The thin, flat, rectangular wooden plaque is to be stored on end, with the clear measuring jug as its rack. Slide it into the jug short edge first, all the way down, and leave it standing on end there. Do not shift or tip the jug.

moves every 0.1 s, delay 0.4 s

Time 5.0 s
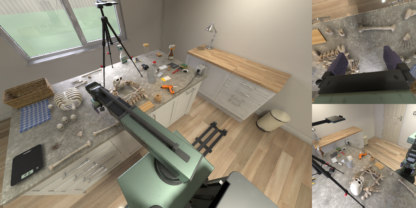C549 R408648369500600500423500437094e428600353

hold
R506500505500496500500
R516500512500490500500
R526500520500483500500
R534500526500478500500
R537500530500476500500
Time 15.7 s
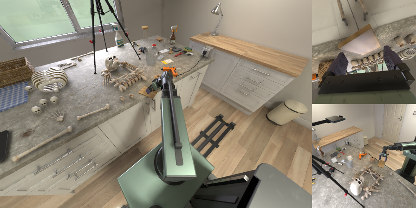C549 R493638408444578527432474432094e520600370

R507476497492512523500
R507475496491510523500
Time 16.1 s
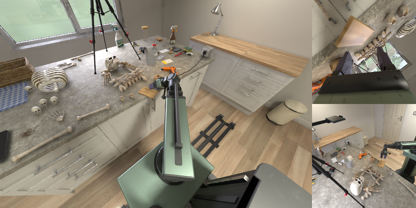C549 R496629407428560534432446451057e529600365

R507473497490507524500
R507472496489505524500
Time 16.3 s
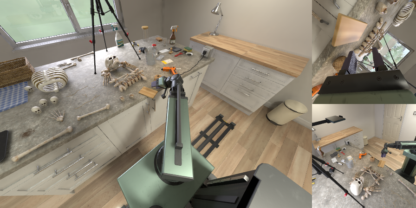C549 R498624406422550538438432462043e532600363

R508472496489504525500
R508473496489503523500
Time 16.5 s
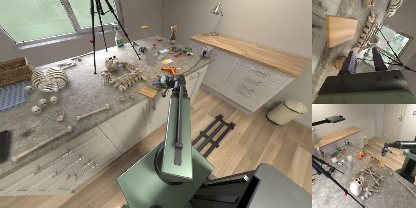C549 R499619405417539540449419471043e535600361

R506478497491501519500
R503483498494500514500
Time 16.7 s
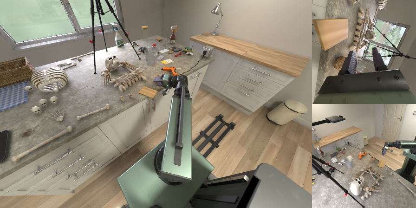C549 R501613404413527542462409480043e538600359

R501491499497500507500
R500497500
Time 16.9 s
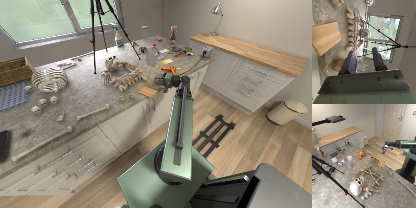C549 R503607403411514543479403490043e540600358

hold
hold
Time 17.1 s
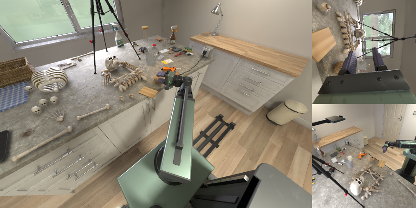C549 R504602403410504544494400497043e542600357

R500500500
R500503500
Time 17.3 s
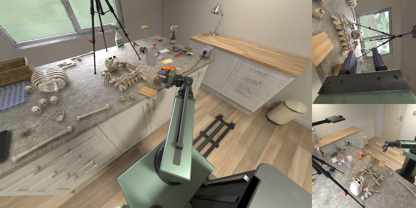C549 R505600402410500544500400500043e542600357

R500508500e500508500
R500514500e500514500
R500520500e500519500
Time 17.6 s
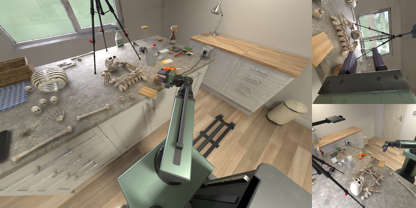C549 R505600403410500544500400500043e542600357

R500525500e500522500
R500529500e500522500
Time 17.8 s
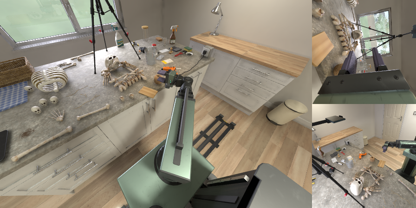C549 R505600402410500544500400500043e542599357

R500527500e500522500
R500526500e500522500
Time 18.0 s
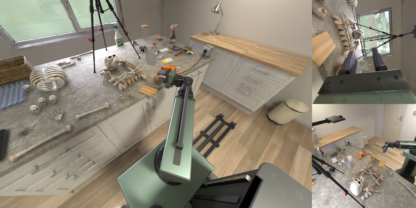C549 R505600402410500544500400500043e542599357

R500525500e500522500
R500524500e500522500
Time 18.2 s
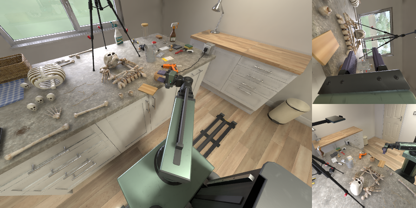C549 R505600402410501544499400500043e542598357

R500525500e500522500
R500525500e500522500
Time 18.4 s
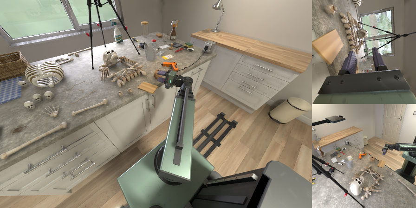C549 R505601402410502544498400501043e542598357

R500524500e500522500
R500525500e500522500
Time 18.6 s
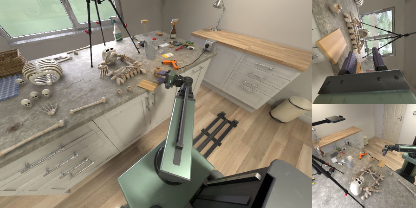C549 R505601402410502544498400501043e542598357

R500525500e500522500
R500524500e500522500
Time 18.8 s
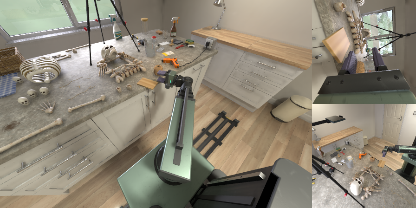C549 R505601402410502544498400501043e542598357

R500524500e500522500
R500525500e500522500
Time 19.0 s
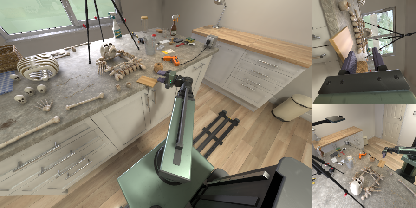C549 R505600402410502544499400501043e542598357

R500524500e500522500
R500520500e500522500
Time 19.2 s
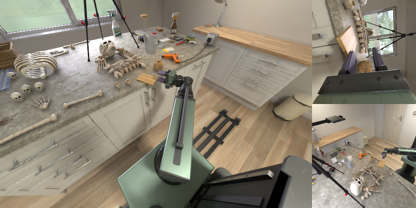C549 R505601402410502544498400501043e542598357

R500514500e500517500
R500508500e500509500
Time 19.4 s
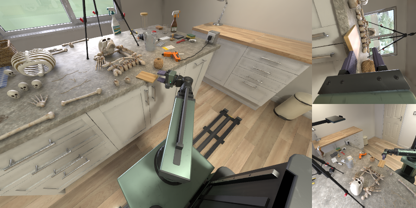C549 R505600402410502544499400501043e542598357

hold
hold
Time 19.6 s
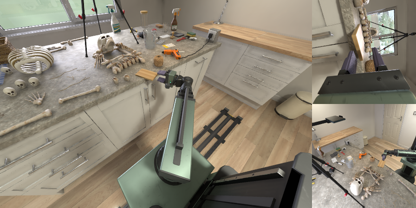C549 R505600402410501544499400500043e542598357

R500499500
hold
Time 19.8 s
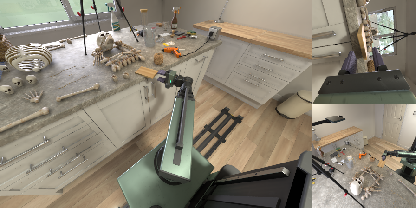C549 R505600402410500544500400500043e542599357

hold
R495500502500501500500
R489500505500502500500
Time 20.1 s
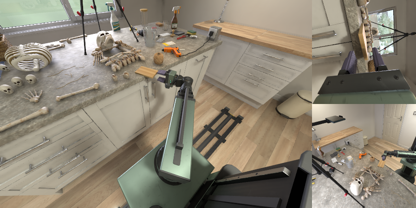C549 R505600402410500544500400500043e542600357

R484500507500504500500
R483500508500505500500
R481500508500505500500
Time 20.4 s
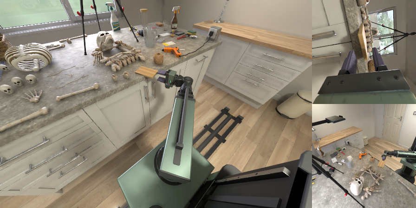C549 R505600402410500544500400500043e542600357

R482500508500505500500
R485500506500504500500
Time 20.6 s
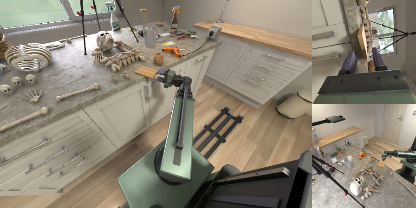C549 R502600404411500545500400500043e540600357

R489500504500503500500
R495500502500502500500
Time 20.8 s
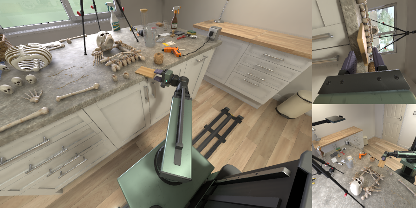C549 R499600405412500548500400500043e536600357

R499500501
hold
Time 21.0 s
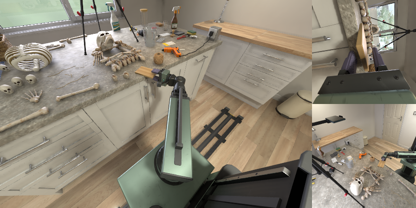C549 R494600407414500551500400500043e532600357

R500500500500500500460
R500500500500500500460
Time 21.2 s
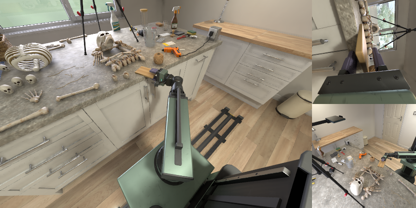C549 R492600408415500553500400500043e530600357

R500500500500500500460
hold
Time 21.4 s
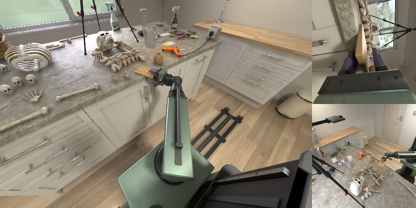C549 R491600408416500554500400500043e529600357

hold
R500500500500500500471
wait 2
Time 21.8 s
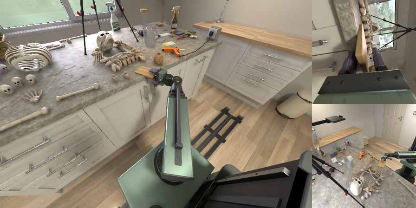C549 R491600408416500554500400500043e529600357

hold
hold
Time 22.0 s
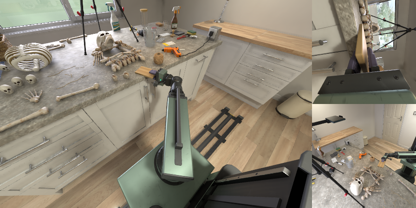C549 R491600408416500554500400500014e529600357

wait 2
R500499500
R500497500e500497500
R500493500e500493500
R500489500e500489500
R500486500e500486500
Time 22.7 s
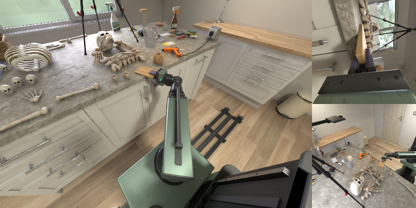C549 R491600408416500554500400500012e529600357

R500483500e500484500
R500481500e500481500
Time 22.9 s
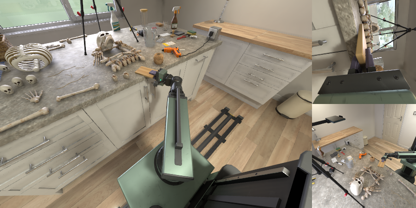C549 R491600408416500554500400500012e529600357

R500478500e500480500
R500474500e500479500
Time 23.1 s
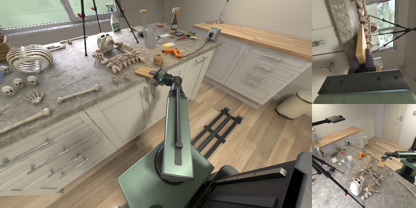C549 R491600408416500554500400500012e529600357

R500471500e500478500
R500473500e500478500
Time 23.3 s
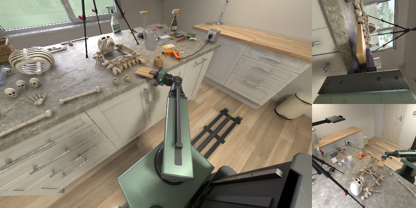C549 R491600408416500554500400500014e529601357

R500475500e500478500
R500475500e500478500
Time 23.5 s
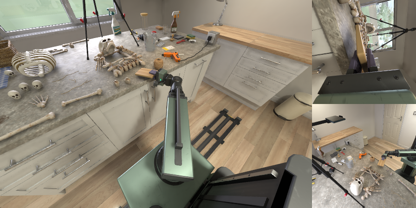C549 R491600408416500554500400500018e529601357

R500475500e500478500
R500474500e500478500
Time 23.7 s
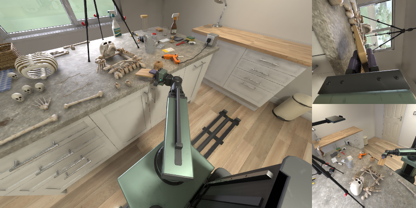C549 R491599408416498554501400499020e529601357

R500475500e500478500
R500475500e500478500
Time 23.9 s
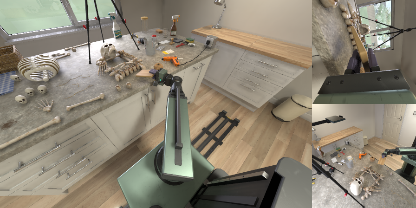C549 R491599408416498554501400499023e529601357

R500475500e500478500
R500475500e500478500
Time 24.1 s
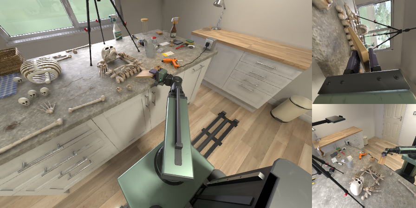C549 R491599408416498554501400499026e529601357

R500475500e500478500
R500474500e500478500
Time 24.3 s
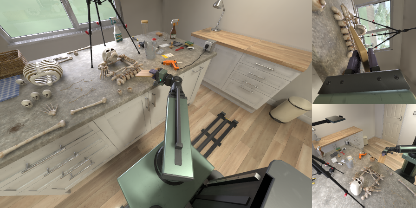C549 R491599408416498554501400499016e529601357

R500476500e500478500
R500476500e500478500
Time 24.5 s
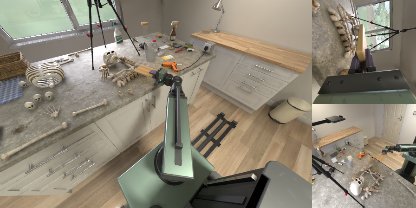C549 R491599408416498554501400499012e529601357

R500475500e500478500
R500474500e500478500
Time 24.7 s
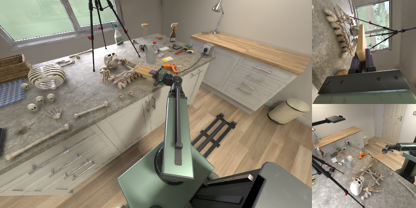C549 R491599408416498554501400499012e529601357

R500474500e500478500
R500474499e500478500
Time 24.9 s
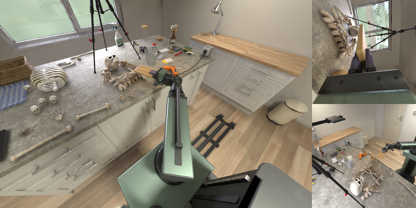C549 R491599408416499554501400499012e529601357

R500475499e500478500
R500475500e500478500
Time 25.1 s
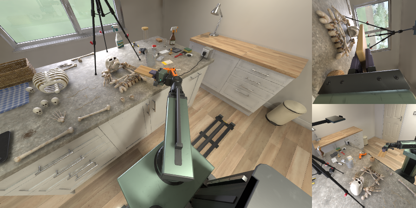C549 R491599408416498554501400499012e529601357

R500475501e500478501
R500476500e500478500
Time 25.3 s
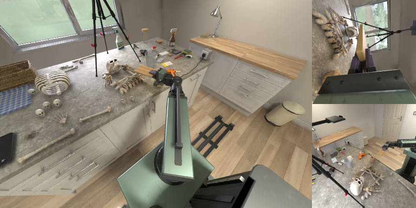C549 R491599408416498554502400499012e529601357

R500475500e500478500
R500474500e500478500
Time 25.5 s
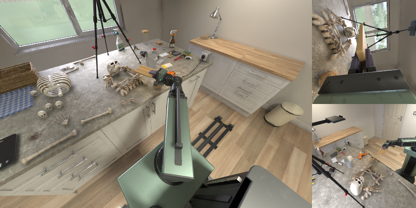C549 R491599408416498554501400499012e529601357

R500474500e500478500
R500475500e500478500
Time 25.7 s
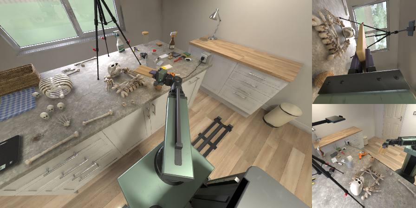C549 R491599408416498554501400499012e529601357

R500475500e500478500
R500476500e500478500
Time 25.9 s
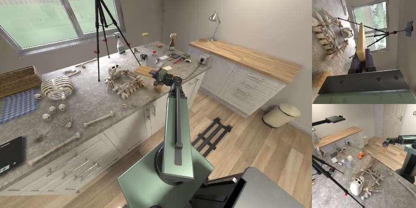C549 R491599408416498554501400499012e529601357

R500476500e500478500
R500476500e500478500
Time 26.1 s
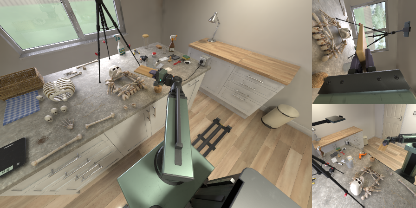C549 R491599408416498554502400499012e529601357

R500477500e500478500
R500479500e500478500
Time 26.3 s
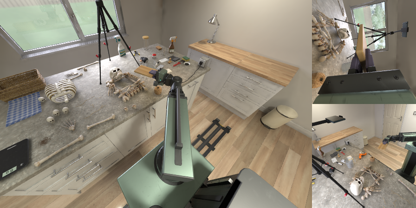C549 R491599408416498554501400499012e529601357

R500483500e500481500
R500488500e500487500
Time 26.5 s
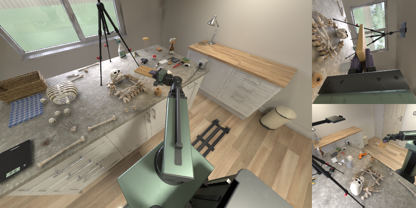C549 R491599408416499554501400499012e529601357

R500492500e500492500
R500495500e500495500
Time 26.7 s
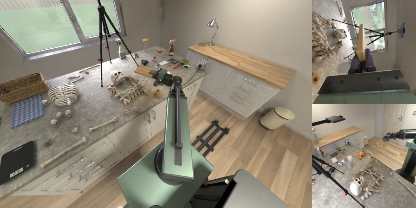C549 R491599408416499554501400500012e529601357

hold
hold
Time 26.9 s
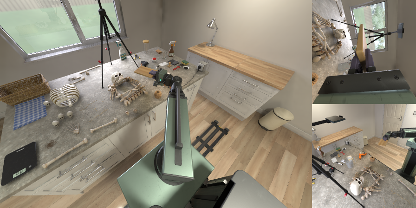C549 R491600408416500554500400500012e529600357

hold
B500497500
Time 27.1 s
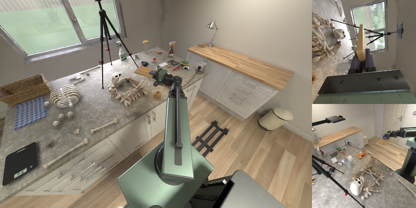C549 R491600408416500554500400500012e529600357

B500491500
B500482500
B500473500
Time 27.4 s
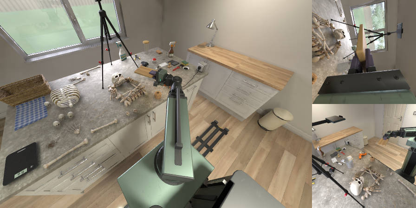C549 R491600408416500554500400500012e529600357

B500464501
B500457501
